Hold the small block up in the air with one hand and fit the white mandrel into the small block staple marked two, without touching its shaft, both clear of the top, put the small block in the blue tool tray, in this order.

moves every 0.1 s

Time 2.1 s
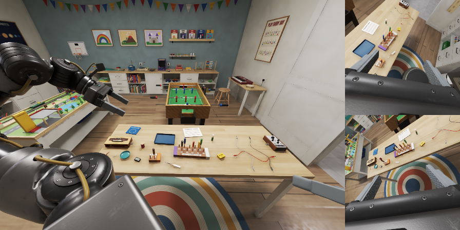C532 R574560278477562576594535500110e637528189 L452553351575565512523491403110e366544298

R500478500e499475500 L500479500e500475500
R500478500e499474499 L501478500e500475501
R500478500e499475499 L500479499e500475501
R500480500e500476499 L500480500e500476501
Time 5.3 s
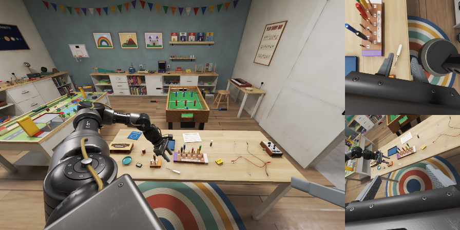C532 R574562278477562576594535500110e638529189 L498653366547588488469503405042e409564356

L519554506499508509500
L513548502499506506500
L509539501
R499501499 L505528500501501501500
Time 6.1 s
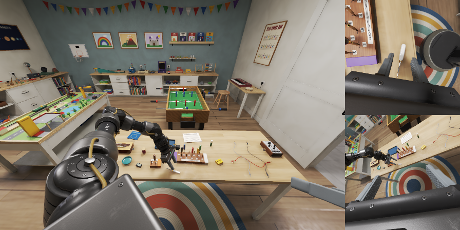C532 R574562278477562576594535500110e638529189 L503673367539591484462500407042e427575363

hold
hold
L500506500
L502512499
L503522498
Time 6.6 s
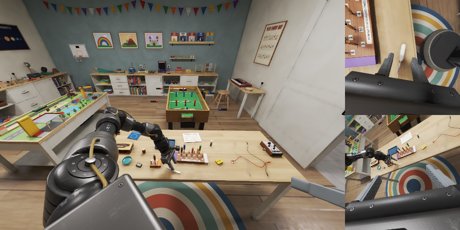C532 R574562278477562576594535500110e638529189 L504676367539591484463500407042e427576363

L504528498
L504530498
L503525499
L502517499
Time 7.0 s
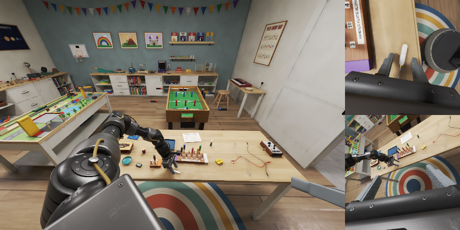C532 R574562278477562575594535500110e638529189 L505686366539591484463500407042e432582362

L500511500
hold
hold
hold
R500501500500500500460 L500501500500500500460
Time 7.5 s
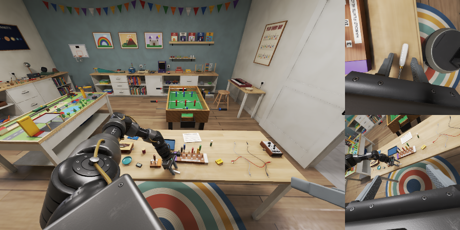C532 R574562278477562576594535500110e638529189 L505687366539591484463500407042e433584362

R500501500500500500460 L500501500500500500460
R500501500500500500460 L500501500500500500460
R500501500500500500460 L500501500500500500469
R500501500500500500460
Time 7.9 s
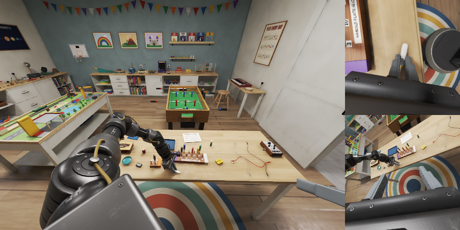C532 R574562278477562575594535500072e638529189 L505688366539591484463500407013e433584362

R500501500500500500460
R500501500500500500472
hold
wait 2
R500502500 L500500500
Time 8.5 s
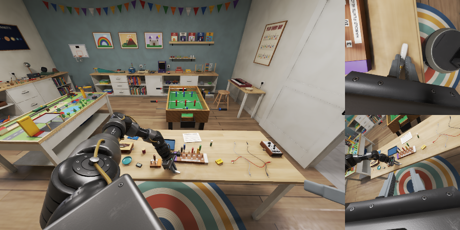C532 R574562278477562575594535500036e638529189 L505688366539591484463500407013e433584362

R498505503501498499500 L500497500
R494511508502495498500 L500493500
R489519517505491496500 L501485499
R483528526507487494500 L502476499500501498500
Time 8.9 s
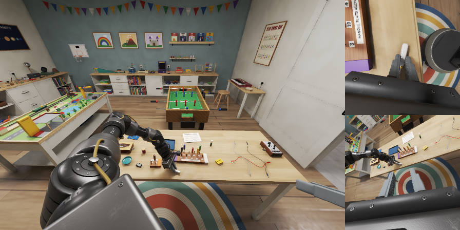C532 R572565281474560576594532506036e638533193 L505685366539591484463500407013e432582363

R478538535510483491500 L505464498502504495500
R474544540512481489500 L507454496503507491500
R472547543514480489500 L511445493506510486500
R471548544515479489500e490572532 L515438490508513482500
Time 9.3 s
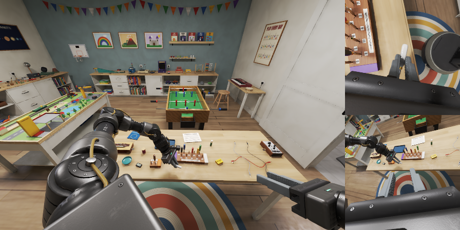C532 R563580295463553576593517533036e638555208 L507668365548587485456509411013e423574361

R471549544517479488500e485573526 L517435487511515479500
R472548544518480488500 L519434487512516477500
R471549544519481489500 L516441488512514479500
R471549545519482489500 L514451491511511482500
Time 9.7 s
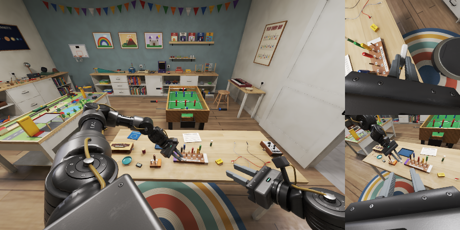C532 R552598313450543575581494558036e630583218 L514643360567573486446535424013e411567357

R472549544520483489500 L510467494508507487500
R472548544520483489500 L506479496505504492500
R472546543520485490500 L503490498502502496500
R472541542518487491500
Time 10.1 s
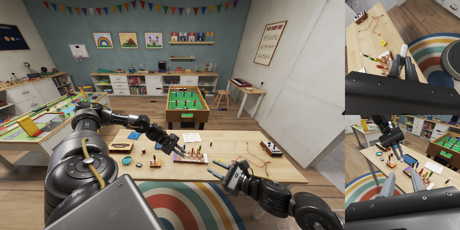C532 R541616329439533572564467569036e618600227 L517633358575565487446548431013e407564355

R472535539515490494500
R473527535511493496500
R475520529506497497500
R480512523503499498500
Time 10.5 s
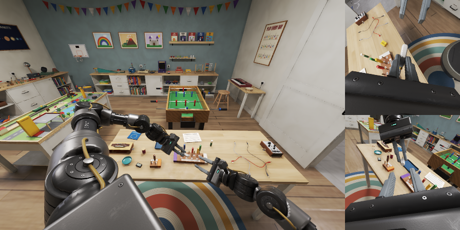C532 R531627343433526570554453569036e605605238 L517633358575565487446548431013e407564355

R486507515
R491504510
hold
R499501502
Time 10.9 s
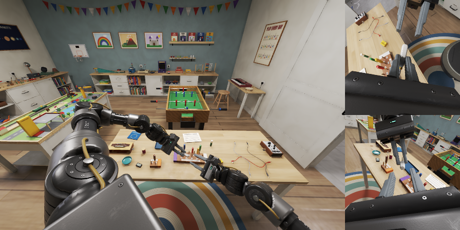C532 R526629348433526570554452569036e600605242 L517633358575565487446548431013e407564355

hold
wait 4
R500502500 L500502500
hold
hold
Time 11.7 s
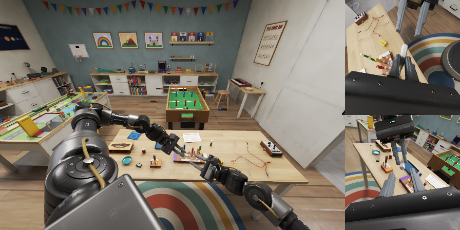C532 R526629348434526570554452569036e600605242 L517633358575565487446548431013e407564355

hold
R497501502
R493502506
R488504511499499500500
R485505514
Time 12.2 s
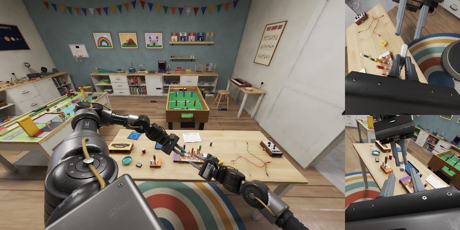C532 R524630350433526570554452569036e597605245 L517633358575565487446548431013e407564355

R484505515 L500501500
R486505513
R490505510
R494503506
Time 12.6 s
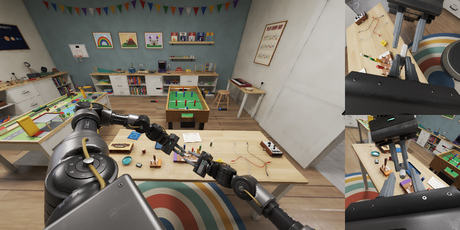C532 R519631355433527569553452570036e591604249 L517633358575565487446548431013e408564355

R497502503
hold
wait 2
R501501500500500500464
hold
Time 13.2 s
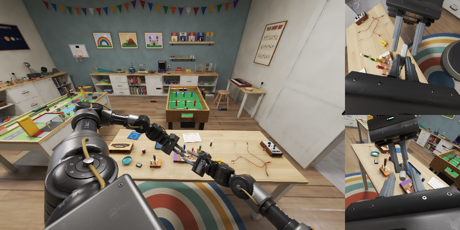C532 R518632356433527569553452570036e590604250 L517633358575565487446548431013e408564355

hold
hold
hold
hold
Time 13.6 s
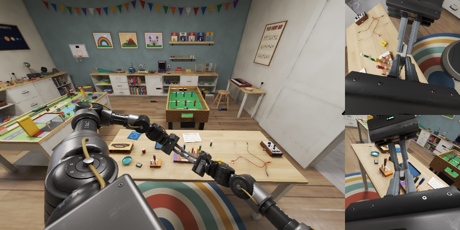C532 R518632356433527569553452570013e590604250 L517633358575565487446548431013e408564355

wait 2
L500501499501500500540
L500501499501500500540
L500501499500500500540
L500501500500500500540
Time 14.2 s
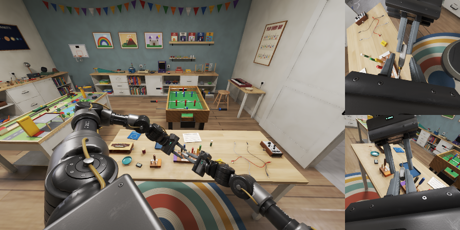C532 R518632356433527569553452570013e590604250 L517633358575565487446548431043e407564355

L500501500500500500540
L500501500500500500527
hold
hold
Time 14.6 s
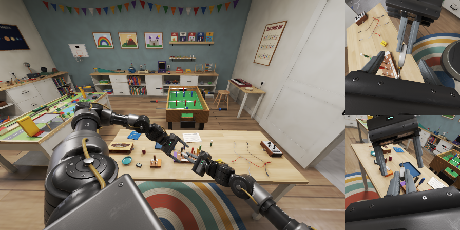C532 R518632356433527569553452570013e590604250 L517633358575565487446548431084e407564355

L499499500
L497497500
L492493500
L485491501499499500500
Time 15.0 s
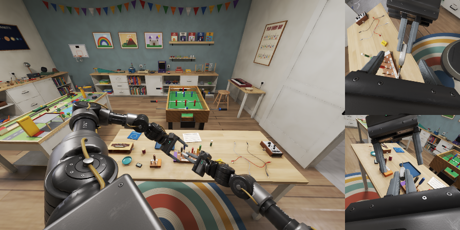C532 R518632356433527569553452570013e590604250 L515631358575565487446548431084e406564354

L476492503498497500500
L467497507496495500500
L459508511493492500500
L452520516490488501500
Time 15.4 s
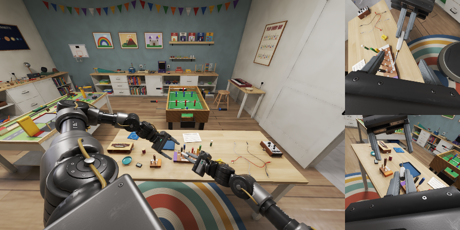C532 R518632356433527569553452570013e590604250 L502631362576564489452543424084e397559348

L448529519488486501500
R502500499499500500500 L445535521487484501500
R507499498497501500500 L444537521486484500500
R514497496495502499500 L444538521486483500500
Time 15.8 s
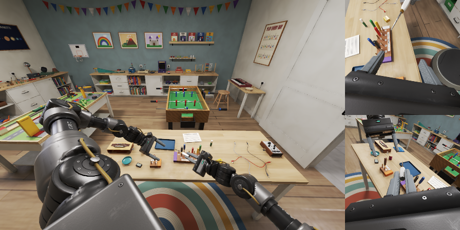C532 R520631355434528569554454571013e591604250 L481644370577563493469528409084e391556343

R524496493491503497500 L443538521486483500500
R533493489487505496500 L444538521486484500500
R541492487484506495500 L448539520487485499500
R546490486483507494500 L454540518488486499500
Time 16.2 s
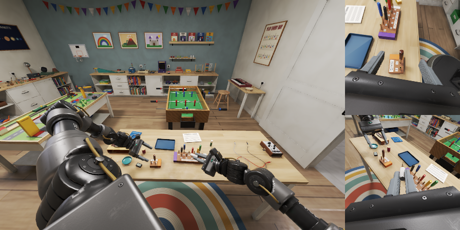C532 R532628351440543567557463574013e600597248 L460658378578562498489510401084e392559344

R549489485482508494500 L465539515490488499500
R551489484482509493500 L479538512492491500500
R551489484482510493500 L493533508495494500500
R551489484482510493500 L503527504
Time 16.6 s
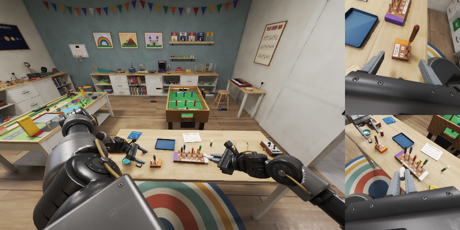C532 R551624345453563562563475574013e610584246 L453671382579562500500500400084e399570348

R551488484482510493500 L506519502500498500500
R551488483483511493500 L505511500
R550488483484511492500 L502505500
R549488483484511492500
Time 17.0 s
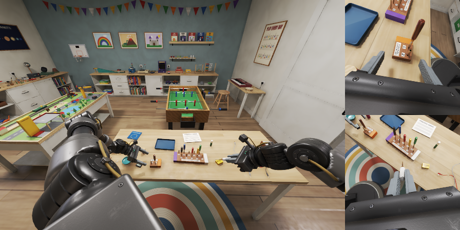C532 R571619339467579552571484568013e615569246 L454675382579562501501500400084e402575349

R547488484485511492500
R541490486487510493500
R533493489490508494500
R522496492493506496500
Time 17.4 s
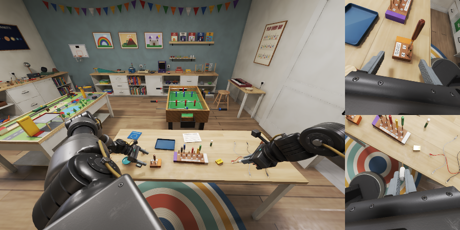C532 R585615334480589542578488561013e615558246 L454675382579562501501500400084e402575349

R512498496
R505499498
hold
hold
hold
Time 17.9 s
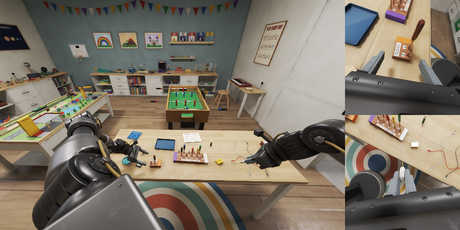C532 R587614333482590541579489560013e615556247 L454675382579562501501500400084e402575349

L503506500
L508511499
L515519499e513513506
L518523500
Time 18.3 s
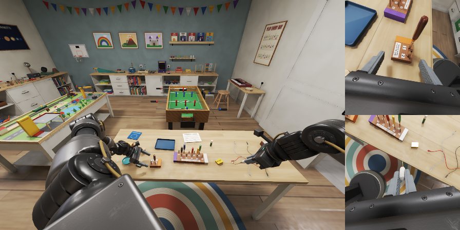C532 R587614333482590541579489560013e615556247 L458679382579562501501500400084e404578350

L519524500
L515522500500500500500
L510516499
L505510500
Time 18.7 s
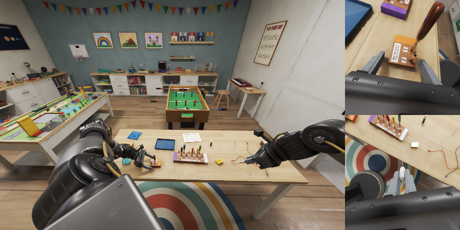C532 R587615333482590541579489560013e615556246 L463686382579561501501500400084e410586351

hold
L501502500
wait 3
L500501500500500500460
L500501500500500500460
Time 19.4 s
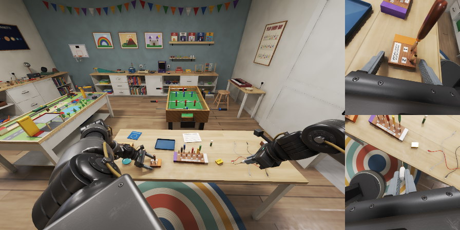C532 R587614333482590541579489560013e615556247 L464687382579561501501500400084e410586352

L500501500500500500460
L500501500500500500460
L500501500500500500460
L500502500500500500490
L500500500500500500490
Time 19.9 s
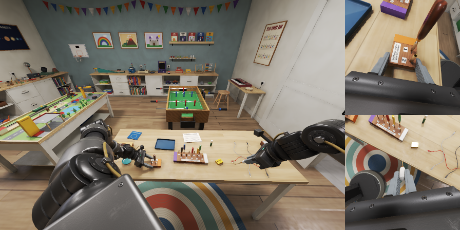C532 R587614333482590541579489560013e615556246 L464687382579561501501500400060e410586352

L500497500500500500490
L501491500
L502485500
L509480499501501500500
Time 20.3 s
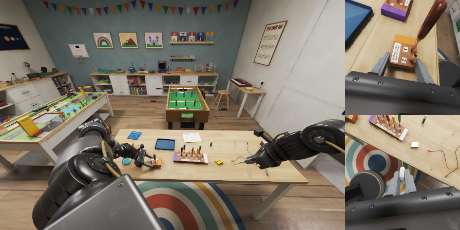C532 R587615333482590541579489560013e615556246 L464684382579562501501500400060e409583352

L520479496502501501500
L535480493503502502500
L548484491505503503500
L558488489506504503500
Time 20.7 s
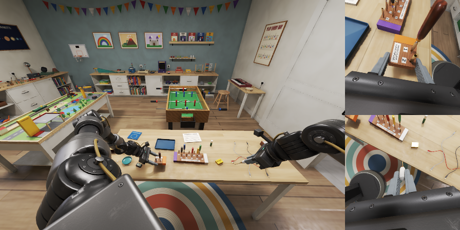C532 R587614333482590541579489560013e615556247 L476676380577563502499505400060e407575353

L564492488506505504500
L568492487506505504500e524499514
L568493487506505504500e530501516
L568493487507504504500e534503516
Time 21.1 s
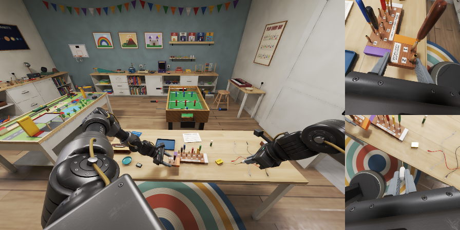C532 R587615333482590541579489560013e615556246 L501673375574567502492513401060e416575358

L569493487507504504500e539505516
L568492487507504504500e544503516
L568492487506505504500
L568492487506505504500
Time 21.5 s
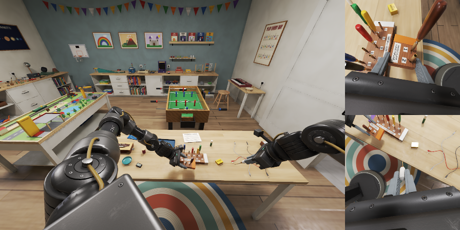C532 R587615333482590541579489560013e615556246 L527670370571571504485521403060e433577364

L569492487506505504500
L568493488507505504500
L568493487506505505500
L567492488506505505500
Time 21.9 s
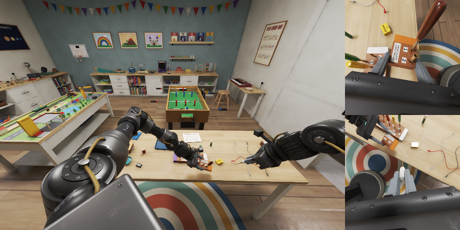C532 R587615333482590541579489560013e615556246 L553667365567574506477528407060e456578367

R500502500 L565492488506505504500e566491498
R500504501 L559493489505504503500e561492494
R499507502 L547495491504503503500
R498511505 L533496493503502502500
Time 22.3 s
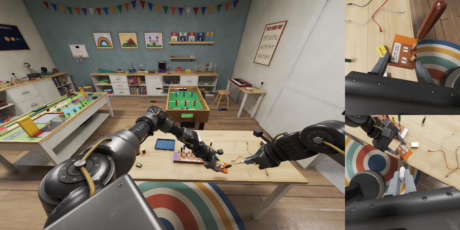C532 R587616334482589541579489560013e615556247 L575664361563577507470532410060e479577365

R496517507 L520498496502502501500
R495522510 L509499498
R494526511
R495525511
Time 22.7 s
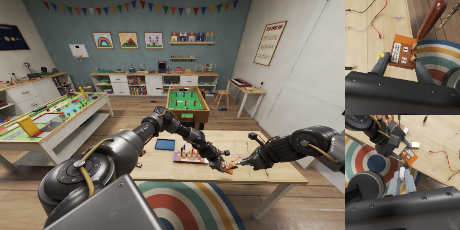C532 R586623337482590541579489560013e612560250 L581663359563578507468534411060e484576364

R495523509 L500501500
R497517507
R497512505
R499507502
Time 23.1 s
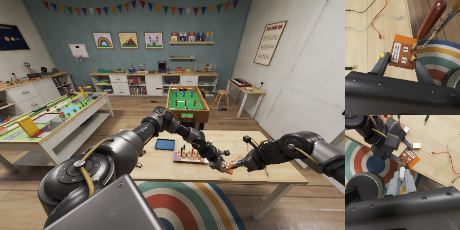C532 R584630340482590541579489560013e608564252 L581664359563578507468534411060e484576364

hold
hold
R500501500
hold
hold
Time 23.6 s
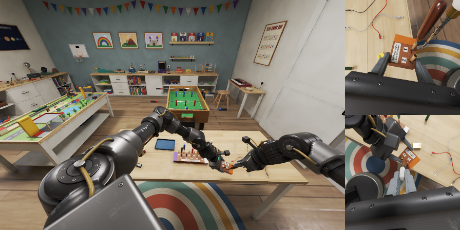C532 R584631340482589541579489560013e608565253 L581664359563578507468534411060e484576364

R499501501499500500500
R498502503
R497504505
R497507505500500499500
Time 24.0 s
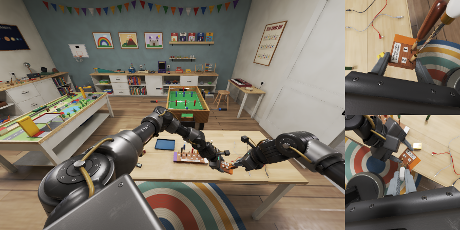C532 R584632342482590540579489560013e607564254 L581664359563578507469534411060e484576364

R497510505
R498510504
R498509504
R499506503
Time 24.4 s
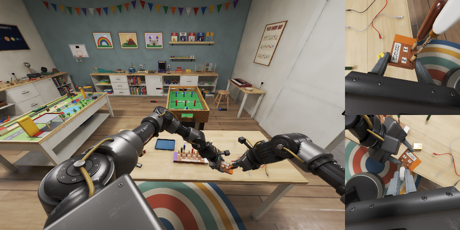C532 R583635343482590540579489560013e604566256 L581664359563578507468534411060e484576364

R499504501
hold
hold
hold
R500503501
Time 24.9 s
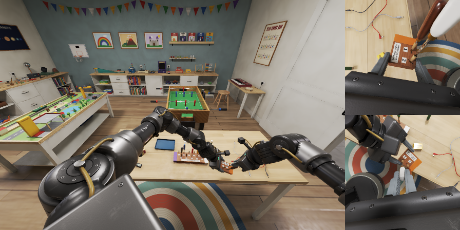C532 R583636344483590540579489560013e604567256 L581664359563578507468534411060e484576364

R499506502
R498508503
R498509504
R499509503
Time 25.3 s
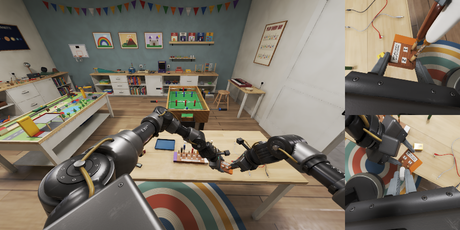C532 R582638345482590540579489561013e602568257 L581664360563578507469534411060e484576364

R499508503 L501500499500500500500
R499508502
R499508503
R499508502
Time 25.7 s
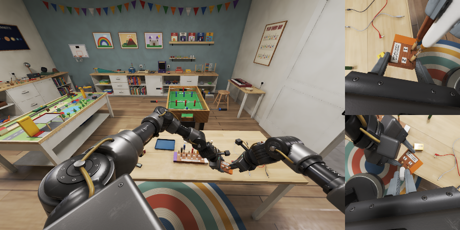C532 R582640346482590540579489560013e601569258 L581664360562578508469534411060e485577364

R499508503 L500499499
R498509503
R498509503
R498509503
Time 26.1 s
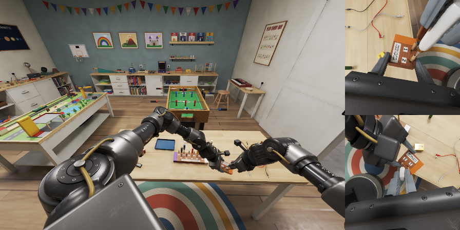C532 R581642347482590540579489560013e599570259 L581664360562578508468534411060e485577364

R499508503
R499508503
R499508503
R499509503
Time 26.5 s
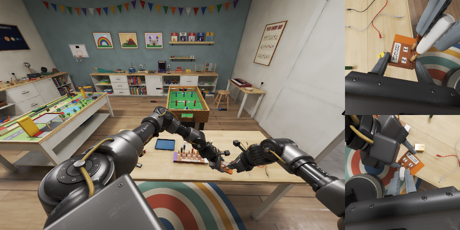C532 R581644348482590540579489560013e597571260 L581664360562578508469534411060e485577364

R498509502
R499507502
R499507502
hold
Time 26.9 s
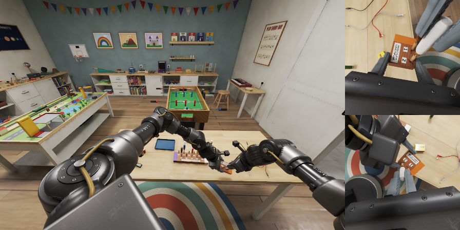C532 R581646348482590540579489561013e596571260 L580665360562578508469534411060e485577363

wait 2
R500504500
R500502500
R500500500
R500498499499501500500
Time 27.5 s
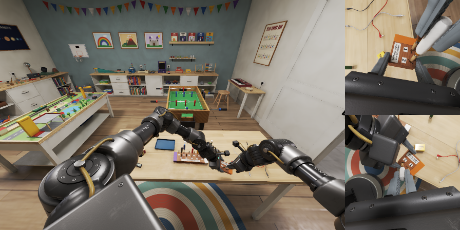C532 R581645348482590540579489560013e596571260 L580664360562578508469534411060e485577364

R500497499
R500497500499500500500
R500499500
hold
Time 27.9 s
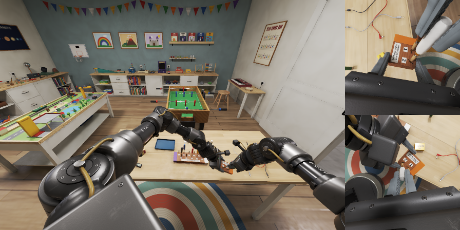C532 R581644348483591539579489560013e596570261 L581663359563578507469533411060e484576364

hold
R500500500500500500515
hold
hold
